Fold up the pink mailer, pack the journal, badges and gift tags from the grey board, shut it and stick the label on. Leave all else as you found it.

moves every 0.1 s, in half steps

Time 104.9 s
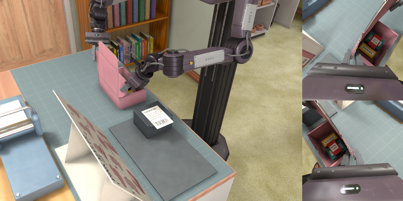C539 R445678540500578437400502503013e497624638 L479678488442577526538498593013e590632496

L502498501498498501497
R502498501500502500497 L502498501
R502498501 L502498499500500500497
R501498502500500500497
L502498499500498500497
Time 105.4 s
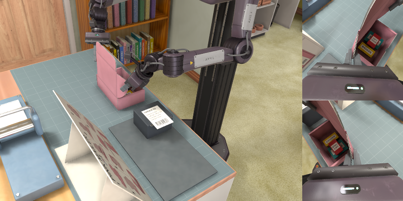C539 R445678540500577437400503503006e497624638 L479678488442577525538498593003e590632496

R501498502501502502497 L504498499
hold
R499498504500502500500
hold
L506500498500500500506
R499498504500502500506
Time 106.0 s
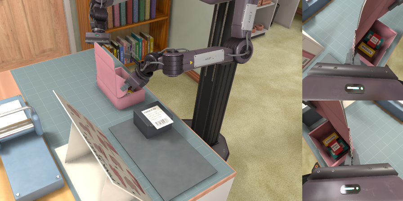C539 R445678539500577437400502502002e497625638 L479678488442578525538498593002e590632496

hold
hold
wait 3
R509500503497524505500 L508502506497476505500
R520502503492548509500 L511504516495452512500
R528500504492556509500 L517504522495442512500
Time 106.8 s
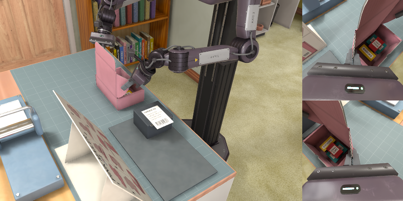C539 R448679540481575436403497526002e506628643 L480678490434575508516503599002e599634503

R525500501493558506500 L513504521499442511500
R517502495491556505500e580520501 L505504517499444511500
R514504492489552505500e574518490 L500506515499446511500
R514504490487552506500e565518481 L500508515500448513500
R518504490483552507500e575522457 L503508518501448516500
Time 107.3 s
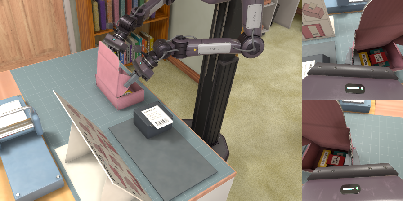C539 R452680538446567450430497571002e527633644 L481679495432567471463503593002e608636515

R521504494482550510500e576520446 L506508521497450520500
R520506498479536515500 L510510518495462525500
R518510503477520521500 L513514515488478529500
R516514506476510530500 L514520512483490532500
R515518508475504535500 L516522510477498536500
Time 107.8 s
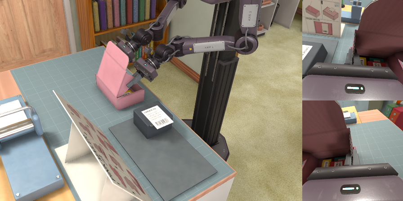C539 R457683539422543454450502586002e541635637 L483682499426543448441498581002e606637524

R513518509476498538500 L517524507474502537500
R511518507481496535500 L516524506476502532500
R507508504489498520500 L509514503487500519500
L504506501495500506500
hold
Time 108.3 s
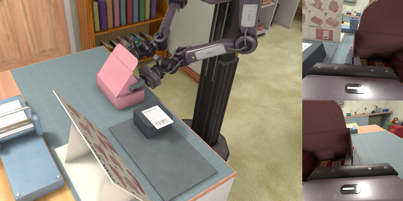C539 R458686540417521448447502585002e543635637 L485686500419521445444498582002e606637525

L504502501
R502498499
R502498499498500501518
hold
hold
R502498501
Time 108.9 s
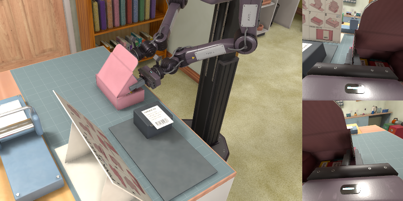C539 R458686540417520448448502585020e543635636 L485686500419521445443498582002e606637525

R502500501500500500505
R524494516
R555482538500500500505
R553468553512486505500
R524452553532464516505
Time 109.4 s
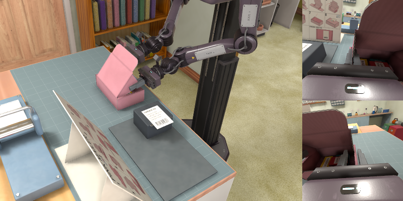C539 R467682547419521446444498583030e546632647 L485686500419521445443498582002e606637525

R495442547544448522500
R480440544551442522500
R476440526553440524507
R480438497553438524500
R480438477554438526506
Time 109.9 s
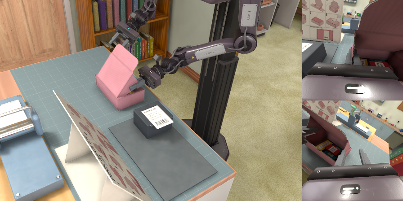C539 R463668556446537424418457538042e517609676 L485686500420521444443499582002e606637525

R480438468554438526500
R481440470551440524507
R478444475549444523500
R485450471543452518500
R507466452524474510500
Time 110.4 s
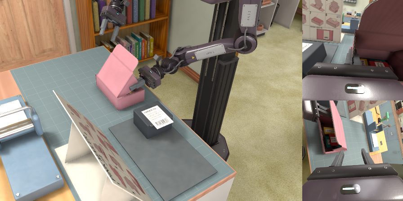C539 R457651547479568429432438461055e492599669 L485686500419521444443499582002e606637525

R530484433
R553498426
R561506432
R556516458500500500500
R548522486
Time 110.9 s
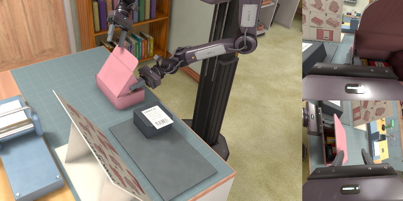C539 R469651531480570431434439457055e490611655 L485686500419521445443499582002e606637525

R537528506
R527534513
R520544511503500495500
R512552505506500492500
R499554496509500489500
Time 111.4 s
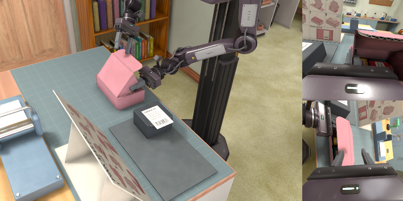C539 R475660532482571432432441456055e494613656 L485686500419520445443498582002e606637525

R489554491510500484500
R481546487511500480500
R479538485515500475497
R476534484525500465500
R481528487525500463480
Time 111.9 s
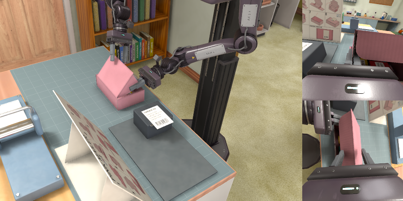C539 R471671530498581442423461449055e489617641 L485686500419521445443498582002e606637525

R492516494510502484500 L502498499501500502500
R502506501497502505500
R509504508 L504498505
hold
hold
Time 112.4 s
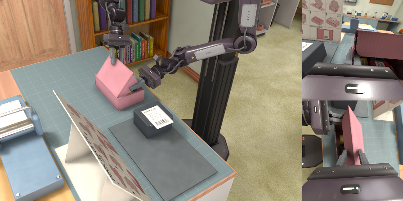C539 R470674529504584446420471447036e488618638 L485686500420521444443499582002e606637525

hold
L502498499501500502518
L502498499
hold
hold
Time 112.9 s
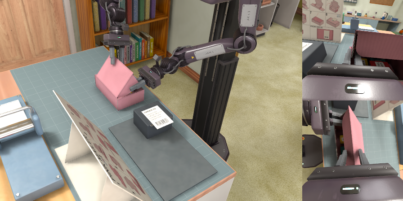C539 R470674529504584447420471447036e488618638 L485686500420521444442499582016e606637526

hold
hold
L513496509
L548492529
R501504502499500502500 L580486543
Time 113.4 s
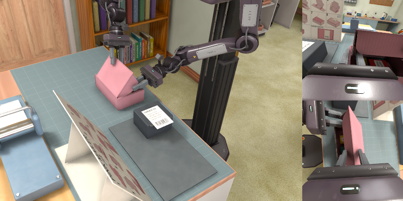C539 R470674529505584447420471447036e488618638 L489685503420521444443498582020e610636526

R506508505496500507500 L585480533
R509514508493500512500 L575476505
R514522511485500521500 L561470459
R518530511479500529500 L546466432494508500500e554474428
R520536511477502534500 L527462442471530500500e543466393
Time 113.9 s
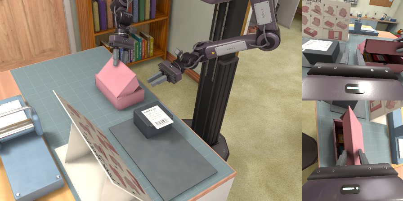C539 R472679530492578437427453451036e494619648 L508678499418520446445500583020e628629518

R518536511477502536500 L511460461450550500500
R516534510481500533500 L503458470441560499500
R511530509483500526500 L504462472439564497500
R508522506488500516500 L510468470439564499500
R506512505499500502500 L516476462439564499500
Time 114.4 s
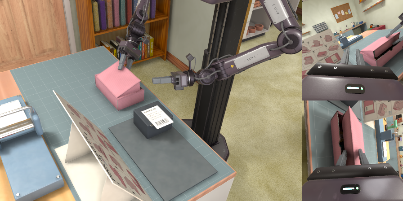C539 R475687532473561426442428462036e504620656 L510668490400503493495549587020e633612483

R505502503516500476500 L524488447439564497500
R505494503530500453505e449488467 L532498434439562499500
R504492505534500446500 L535502429441562499500
R502498508535500448516 L535506429443560498500
R507504510532500455500 L534508431447554497500
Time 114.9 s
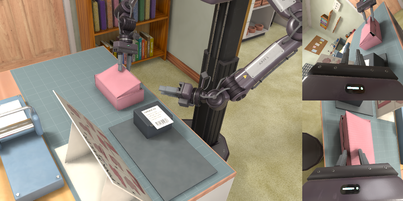C539 R477686533496580440424459450035e494619646 L517667474410514542533584542020e626592462

R512508513526500463521 L532508434451550498507
R512510513519500471500 L527506438456546499500e446484472
R510516512513500481500 L522508439460540497500e434496474
R507518510509500487500 L516510443464538498514e413496474
R507518508506500492500 L514512442466538498500e392492474
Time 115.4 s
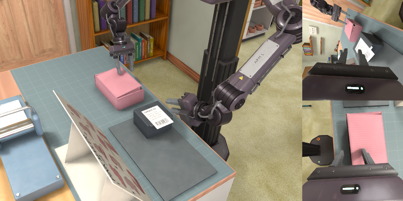C539 R479689535520588457417492445056e489619635 L525670453437541566540590483034e610586455

R504520507 L515514437464540498500e373486481
R504520505501500498500 L514512435462540499500e367482489
R503518503 L507504454472528498500e406484499
R503512503 Le455496503
R504508505 L502502506
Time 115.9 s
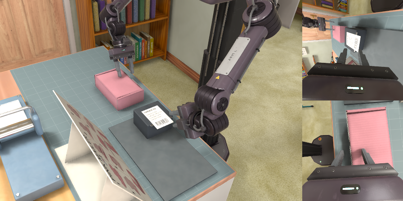C539 R479692535522588458417494445056e490620634 L528672438455558568532581451034e587583452

hold
hold
hold
hold
hold
L499498504
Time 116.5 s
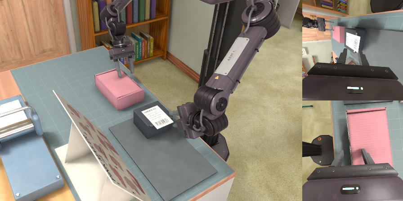C539 R479692535521588458416494445056e490620634 L528672439456559568532581451034e587583452

L498498507
hold
hold
hold
R503478503 L489542514508500506500
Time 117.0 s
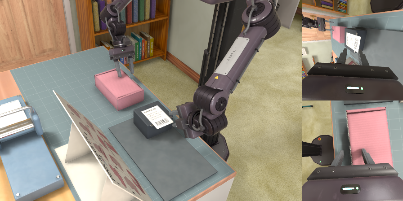C539 R480692535522588458417494445056e490620634 L527673439455558568532582452034e587583452

R499450502499502498496 L481580527514500511500
R469446495493512496500 L477566536511502509500
R443460492487522491500 L480534537506500505500
R423480487480534487496 L480516539
R409496483475542485500 L482506537500500500496e492508507
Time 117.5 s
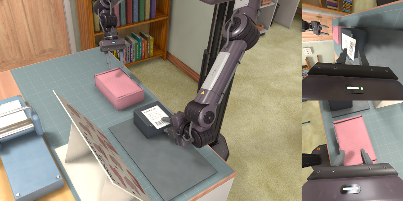C539 R466682532518581444407496464050e488619637 L521687448453550573527587458034e577597459

R403504481473544485496 L489494526e494500502
R405506482475540487500 L494488514
R441504491485526492496 L499488504500500500496
L501492504
R501498502501502502496 L502494506500500500496
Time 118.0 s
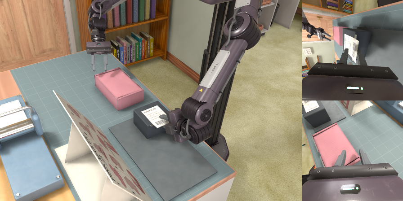C539 R450684529509571430401501488042e490620635 L520686450453550573527587458026e578595458

R503496503501500502500
R503498503500500500496 L501496504500500500496
R501500504 L501498504
R499500502500500500496 L501498504498500501496
hold
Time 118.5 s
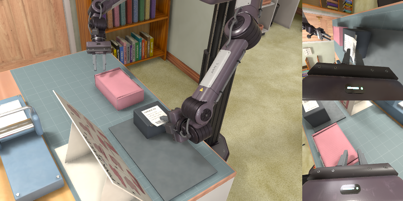C539 R449683529509571430401500488030e490620635 L520685450453550573527586458014e578595458

R503498503498500501496 L503496503500500500496
hold
R501498504500500500496 L501496504500500500497
hold
R501500502500500500496 L499498504501500502497
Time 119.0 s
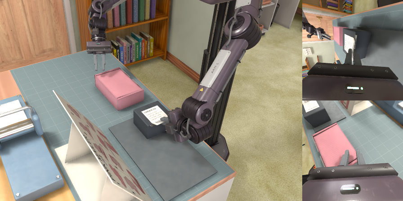C539 R450683529509571430401500488022e490620635 L520685450453550573527587458004e578595458

hold
R502498501500500500496 L502498506
hold
R501498504500500500496
hold
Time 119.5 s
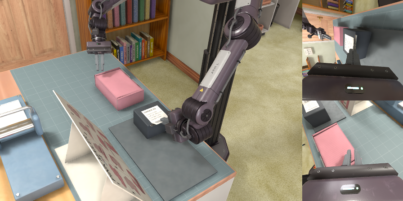C539 R450683529509571430401500488010e490620635 L520685450453549573527587458000e578595458

R501498504500500500497
hold
R501498502500500500497
hold
hold
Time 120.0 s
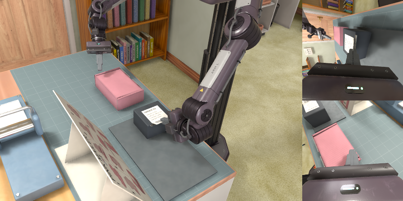C539 R450683529509571430401501488000e490620635 L520685450453549573527587459000e578595458

L503498503
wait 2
L502466506
L500436508499498498500
R503498503 L495422518500494500500
L487426533500490500500
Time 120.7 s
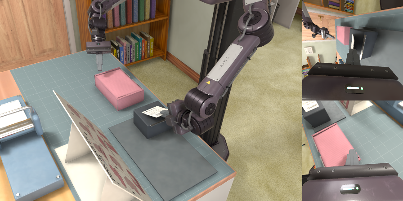C539 R450683529509571430401501488000e490620635 L519675452452550572528587459000e589589454

L476452547500480500500
L464480555500470500500
L458492556498464501500e585512520
L449496567499458502500
L442498580501452502500
